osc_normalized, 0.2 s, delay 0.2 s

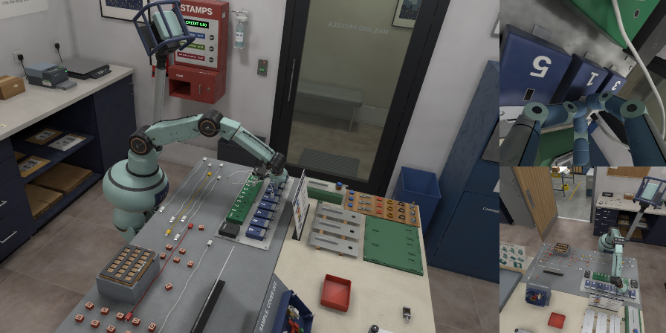R 631 190 935, 0 59 -80, 0 80 59, 4, tips 0 -3 140, 13 5 145, -12 4 143. Base. Camera 885 -1425 2023, -21 82 -53, 95 30 8

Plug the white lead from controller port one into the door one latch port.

[0.002, 0.002, -0.006, 0.000, 0.000, 0.000, 0.90, 0.000, 0.000, 0.006, 0.000, 0.000, 0.000, 0.000, 0.000, 0.000, 0.000, 0.000, 0.000]
